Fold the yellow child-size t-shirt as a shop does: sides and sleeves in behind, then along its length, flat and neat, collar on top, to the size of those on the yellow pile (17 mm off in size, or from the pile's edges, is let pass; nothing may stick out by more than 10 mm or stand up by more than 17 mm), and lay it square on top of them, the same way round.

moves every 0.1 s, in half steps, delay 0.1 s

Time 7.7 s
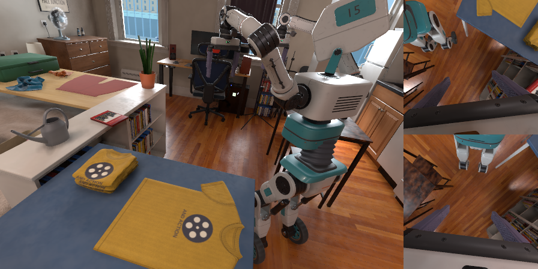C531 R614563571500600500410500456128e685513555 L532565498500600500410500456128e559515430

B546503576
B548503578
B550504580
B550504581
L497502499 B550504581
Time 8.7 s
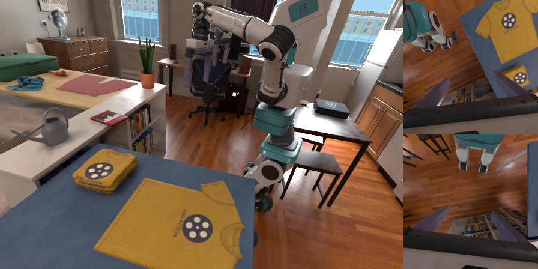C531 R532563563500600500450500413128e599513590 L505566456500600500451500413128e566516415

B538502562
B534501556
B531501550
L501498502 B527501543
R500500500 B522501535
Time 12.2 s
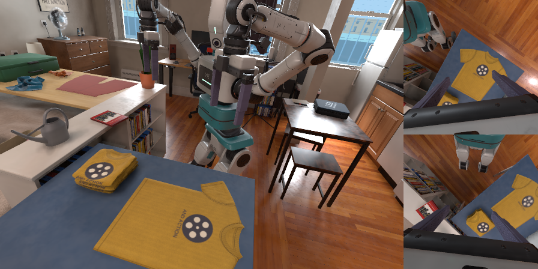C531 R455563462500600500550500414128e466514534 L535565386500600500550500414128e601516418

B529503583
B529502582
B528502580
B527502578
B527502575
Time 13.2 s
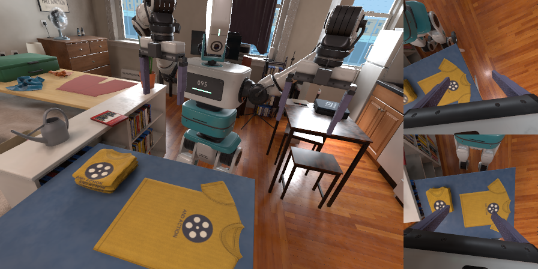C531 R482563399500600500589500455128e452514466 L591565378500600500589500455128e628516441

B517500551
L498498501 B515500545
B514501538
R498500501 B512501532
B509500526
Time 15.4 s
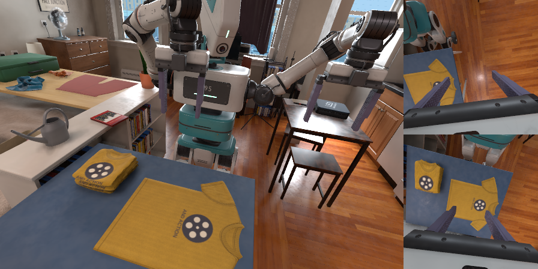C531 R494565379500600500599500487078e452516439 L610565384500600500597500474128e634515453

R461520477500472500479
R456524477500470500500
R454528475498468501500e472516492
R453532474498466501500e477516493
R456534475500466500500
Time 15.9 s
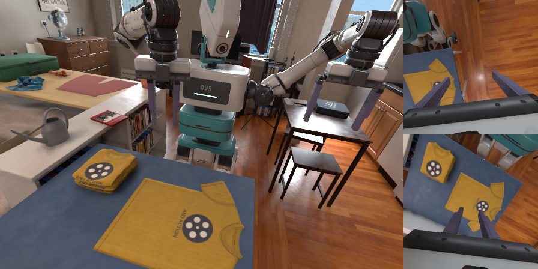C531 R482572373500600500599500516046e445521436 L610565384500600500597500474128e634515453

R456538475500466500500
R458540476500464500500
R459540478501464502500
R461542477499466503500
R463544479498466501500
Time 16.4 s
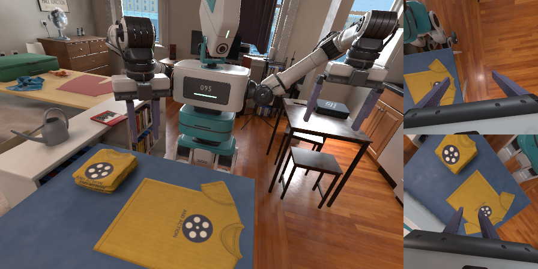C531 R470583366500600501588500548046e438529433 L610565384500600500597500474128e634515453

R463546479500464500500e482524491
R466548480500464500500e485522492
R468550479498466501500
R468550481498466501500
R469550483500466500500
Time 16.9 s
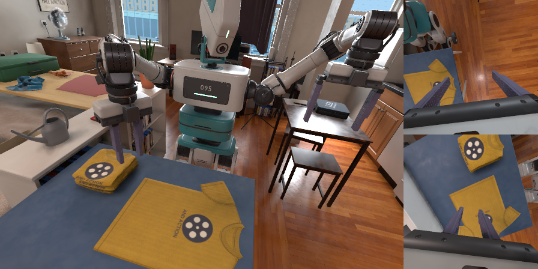C531 R461596361500600500567500574046e433536430 L610565384500600500597500474128e634515453

R471552482500466500500
R473554484500464500500
R476554485500464500500
R476556485498466501500e493526492
R476556485498468501500
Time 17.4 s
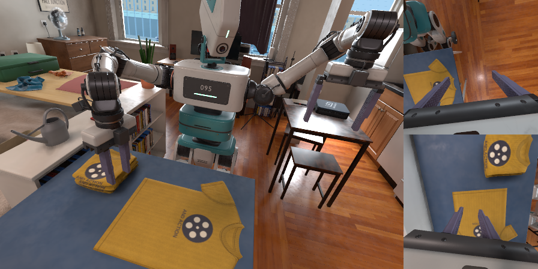C531 R453611356500600500539499592046e430546428 L610565384500600500597500474128e634515453

R478558486500478500500
R481560487500488500500
R484564489
R484564491
R489562491e501530491
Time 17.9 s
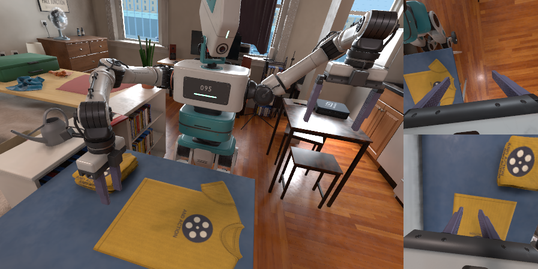C531 R448628353500600500525500597046e429555425 L610565384500600500597500474128e634515453

R489556491e504524492
R492548494
R494542496
R496534495
R497526497
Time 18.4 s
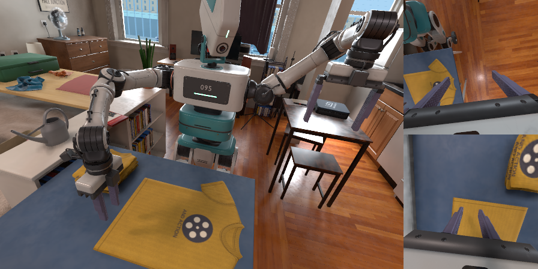C531 R445642351500600500525500597046e430562424 L610565384500600500597500474128e634515453

R497516499
R497510499
R499506498
hold
hold
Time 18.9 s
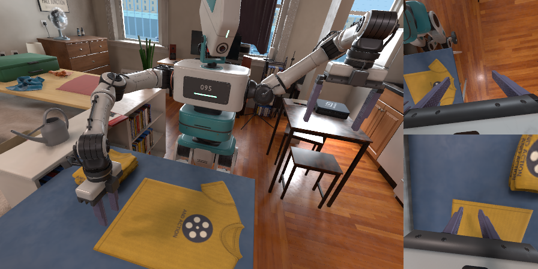C531 R445645351500600500525500597046e430564423 L610565384500600500597500474128e634515453

hold
hold
L504502501501500502500
L513506500499500504500
L521510499498498507500
L527514497497498511500
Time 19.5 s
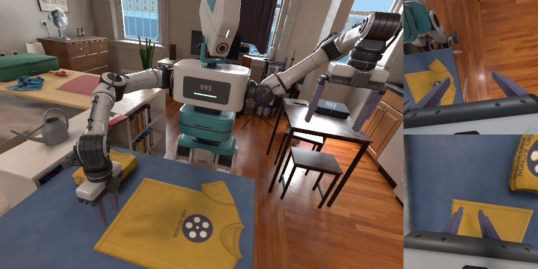C531 R445645351500600500525500597046e430564423 L612567384497600499597503475128e637518453

L533522497498498513500e527532510
L537530498499498515500e531538511
L537536498498500518500e537548509
L537546496499502522500e540558506
L534558493499504523500
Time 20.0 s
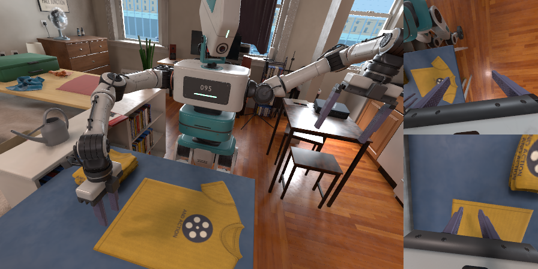C531 R445645351500600500525500597046e430564423 L622576383480598497595519475128e646530456

R500500500 L524570490499506523500
L515578487499508523500e535580486
L500584481502512525500e530588475
R500500500 L484592476502518525500e521590463
L463594472501524523500e513592451
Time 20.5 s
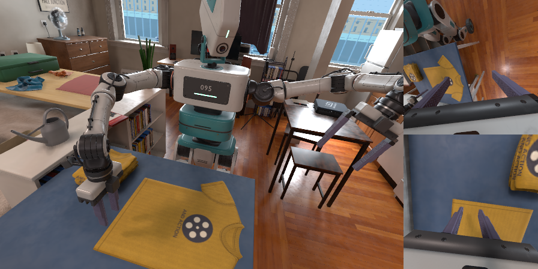C531 R445645351500600500525500597046e430564423 L624598378456590502584542466128e655553450

L445592468499528522500e504586444
L427590463498532520500e494578432
L411584460497536516500e481574420
L399576458496540512500e469564413
L390568457495540510500e457548411
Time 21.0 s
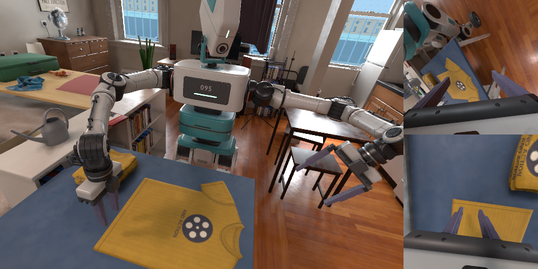C531 R445645351500600500525500597046e430564423 L603622368444581518560554441128e651575430

L384562457492540507500e448530408
L383560459491540503500e440518410
L385556460488540502500e430512412
L392552460487538498500e424502418
L399550462485534494500e423490429
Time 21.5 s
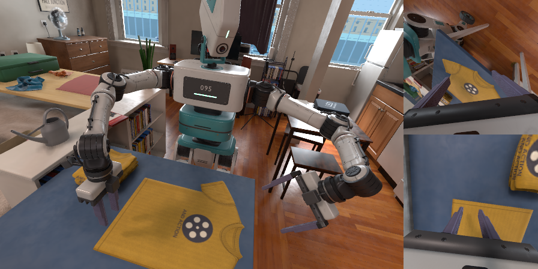C531 R445645351500600500525500597046e430564423 L571638357451581532530550419128e633580405

L409544463482534491500e422484438
L420538463479534488500e420476443
L432530462478532486500e421470453
L444522458476530485500e423464460
L453514455476530485500e426464468
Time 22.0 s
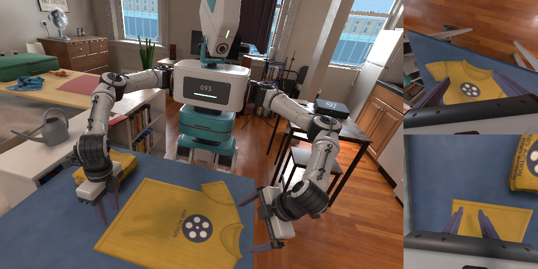C531 R445645351500600500525500597046e430564423 L550647347471592528506531405128e609573390

Re500500500 L461506454475528483500e428464475
L468498454475526483500e435462484
L475492456476522485500e443464487
L482488458478520484500e449470492
L485484461480518485500e454474494
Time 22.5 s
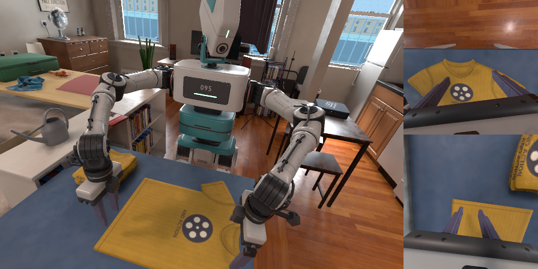C531 R445645351500600500525500597046e430564423 L541647334491599512486510402128e591564385

L488484464484516489500e460472499
L490486472486512490500
L492488477489508493500
L495490485492506496500
hold
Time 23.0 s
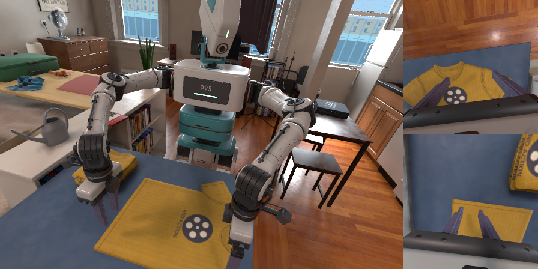C531 R445645351500600500525500597046e430564423 L539643327500600500475500403128e584559385

hold
hold
R500504500 L500506500500500500460
R500510500 L500512500500500500460
R500518500 L500520500500500500460
R500524500 L499528498e493510498
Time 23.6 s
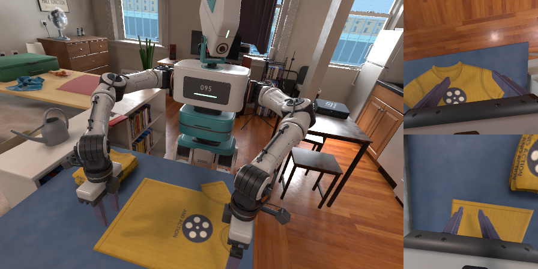C531 R445647351500600500525500597046e430565423 L539644327500600500475500403126e584561385

R500530500 L500536500500500500460e491512497
R499534498 L500538500500500500460
R499534498 L500538500500500500470
R498530501 L502534499
R498526501 L500530500
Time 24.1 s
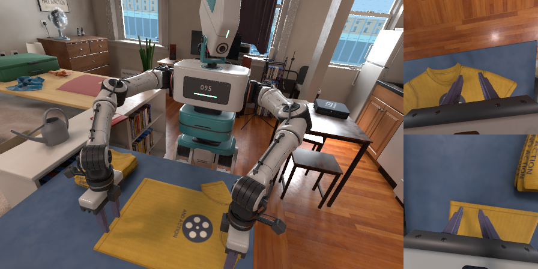C531 R444655351500600500525500597046e431570422 L539654327500600500475500403046e582565384

R498524501 L500526500
R499520498 L500524500
R499516498 L500520500
R502514499e506504498 L500516500
R502510499e506500498 L500512500
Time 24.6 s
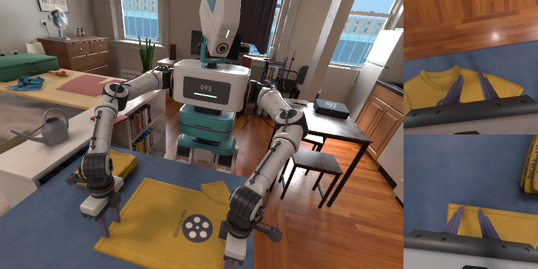C531 R444661351500600500525500597046e432573422 L539661327500600500475500403046e581569384

R500506500 L500506500
L500504500
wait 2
R500504500500500500493 L500502500500500500493
hold
L500504500
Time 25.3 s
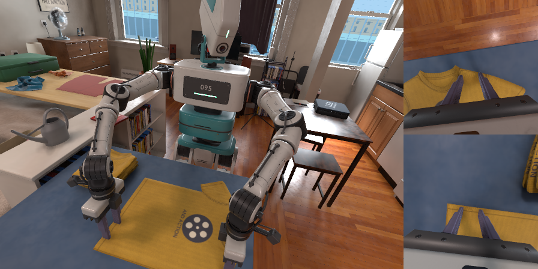C531 R444662351500600500525500597046e433573422 L539662327500600500475500403046e581570384

hold
R500504500500500500493 L500504500500500500493
hold
R500502500500500500493 L500504500500500500493
hold
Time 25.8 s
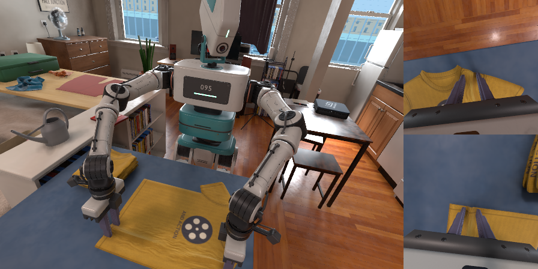C531 R444662351500600500525500597025e433573422 L539662327500600500475500403027e581570384

R499504498500500500493 L501504497500500500493
hold
R500504500500500500493 L500504500500500500493
hold
R500504500502500499496 L500504500500500500495
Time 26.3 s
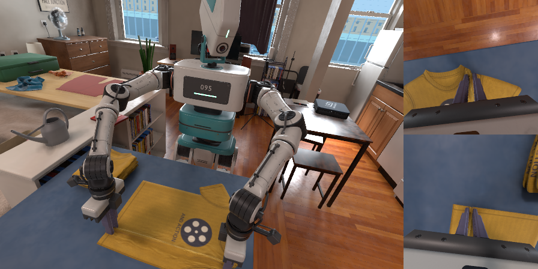C531 R444662351500600499525501597012e432573422 L539662327500600500475500403013e581570384

hold
R500504500500500500497 L500504500500500500497
hold
hold
hold
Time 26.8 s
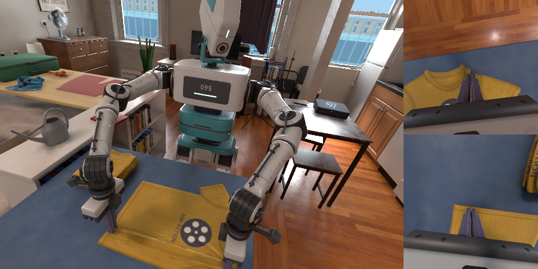C531 R444662351500600500525500597004e433573422 L539662327499600500475499403003e581570384

L502504499500500500497
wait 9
R500500500 L500500500
R500496500498500501500 L500496500497500499500
R498488501494500502500 L502488499496500499500
R498478501492500503500 L502478499492500503500
R500470500491500503500 L500470500491500503500
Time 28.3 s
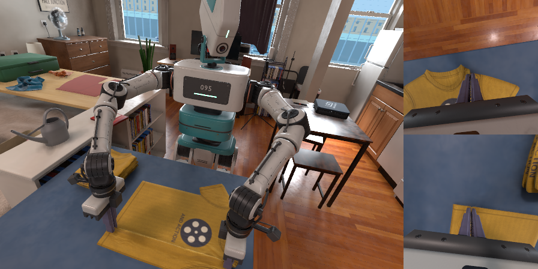C531 R444659351499600496525504597004e429570424 L539660327499600496475496403003e584567384

R502464499488500502500 L500464500489500504500
R500456500486500503500e468454523 L502456499486500503500
R499448503484500503500e470448523 L502448499484500503500
R501442502482500504500 L500442500482500504500
R500440500480500504500 L500440500481500506500
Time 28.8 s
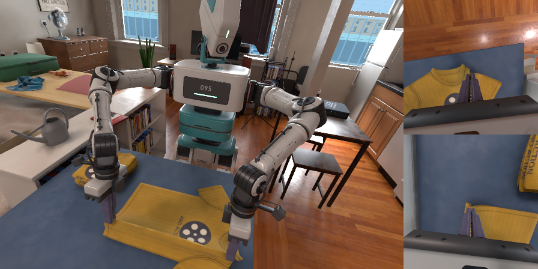C531 R444646351495598482525519595004e421558430 L539647327496598482475481405003e594556387

R500442500480500504500 L500442500481500506500
R501444502482500504500 L500444500480500504500
R500450500485500505500 L500450500484500503500
R498460501487500504500e490470520 L502460499488500502500
R500474500491500503500e494478515 L501474497491500503500
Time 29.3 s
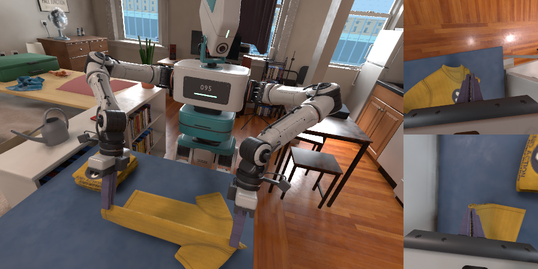C531 R444632351491594466524535591004e415548437 L539632327491594467476465409003e603547391

R500484500e498488507 L500484500494500502500
R500494500498500501500
hold
hold
L500500500498500501500
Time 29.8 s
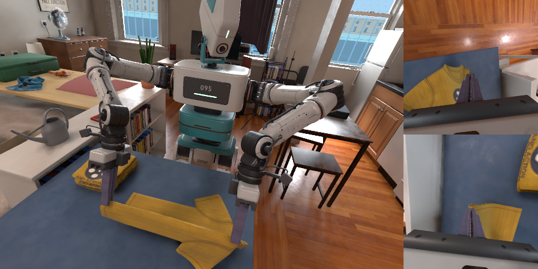C531 R444630351491593464523537590004e415546438 L539630327491593464477463410003e605546392

hold
hold
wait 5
R500494500498500501500 L499494498498500501500
R500488500496500501500 L499488498496500499500
R500478500492500503500 L500478500492500501500
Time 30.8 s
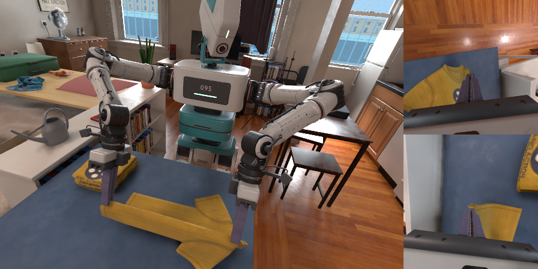C531 R444629351490592463523538589004e414546439 L539629327490592463477462411003e605545393

R500470500488500502500 L503470501489500504500
R500458500484500503500 L503460501485500505500
R502448499480500504500 L502450499480500504500e531490517
R506440498477500506500 L504440499479500505500e536496520
R506436498475500506500 L508434497475500506500e539494523
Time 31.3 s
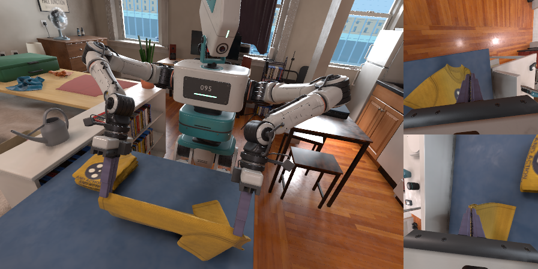C531 R445618351487586450522551583004e411540445 L540619327487586450478449417003e613543397

R506434500475500506500 L508434499473500507500e536490526
R508434499475500506500e496472525 L508434499473500507500
R509438497475500506500e499474522 L509436497475498506500
R509438497473500507500 L511438496475498506500
R512440498473500507500 L514440497472500505500
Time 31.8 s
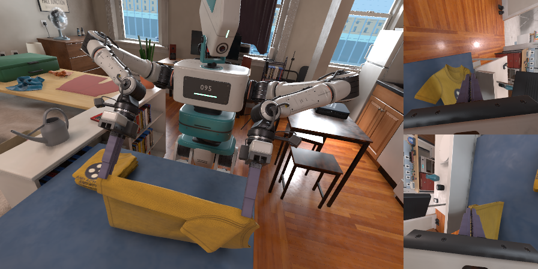C531 R447601350482570431518571568004e410533451 L542601326482570431483429432003e622540404

R516438499471500508500 L516440497470500506500
R524440496469500508500 L521440495469500508500
R527442493469502508500 L528442495469500508500
R529446492471502508500e520486489 L532446496471500508500
R532450494473500507500e521486489 L532450494473500507500
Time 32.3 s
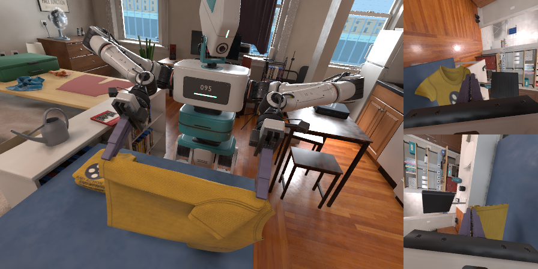C531 R453584349477547415512588545004e413530451 L548584325478547414488412455003e633545411

R530458496477500506500e521490487 L532456494477500506500
R528464495479500505500 L530462494479500505500
R526468496482500504500 L526470496480500504500
R522474497485500505500 L521474495484500503500
R518478496487500504500 L518478496488500502500
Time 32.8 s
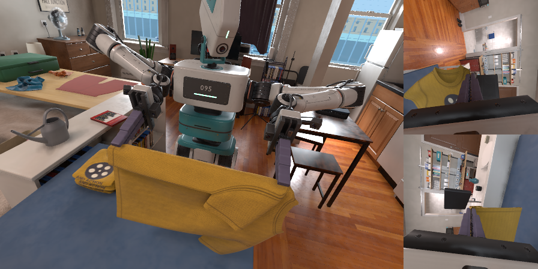C531 R461573348476528407507596527004e418528447 L556574324476527407493404473003e641552417

R514484497490500501500 L514484497491500503500
R508490499494500500500 L510490499492500503500
R506494498496500501500 L506494498
L502498499
hold
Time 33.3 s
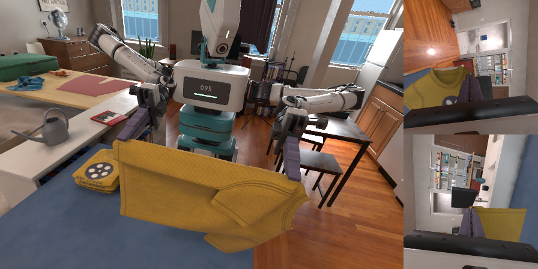C531 R464570347475521405505598520004e420528445 L559570323475521405495402480003e643554419

hold
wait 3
L499498498
R499500498 L499498496 B499500500
R499500496 L501500496 B497500500
R498498494 L500500494 B496500500
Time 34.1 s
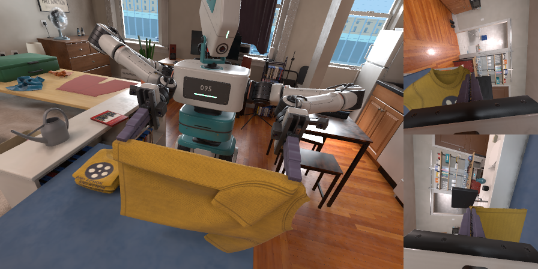C531 R464570347475521405505598520004e420528446 L559570323475521406495402479003e643554419

R497498492 L499500492 B496500500
R496500489 L497500491 B495500500
R497502486 L496500487e491488492 B494500500
R497500486 L497498486 B493500500
R495498485 L497498484 B492500500
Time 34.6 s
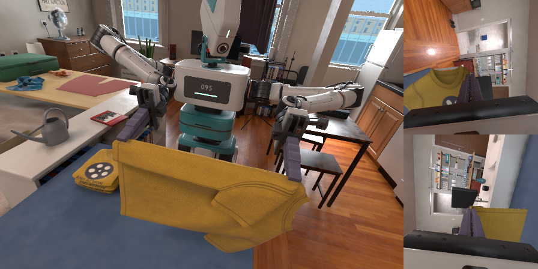C531 R464570347475521405505598520004e421529448 L559570323475521405495402479003e642552421

R496500482 L496500482 B491500500
R496500482 L496500482 B490500500
R496500480 L496500480 B489500500
R493498479e505500496 L494498477 B489500500
R494500477e507500496 L492498477 B488500500
